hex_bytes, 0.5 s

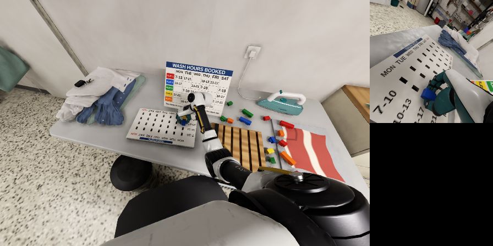R 0 638 465, 0 100 0, -99 0 14, 19, tips 16 29 124, 24 63 125, 6 62 125, -10 43 56, -22 42 50. Base. Head -17 52. Camera 1419, 1 81 58, 100 -1 0

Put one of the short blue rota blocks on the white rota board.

7F17DB6CC801820838A4C7FE6CC8418048D681B8038D982A8027E38347F77F1821800800800800800
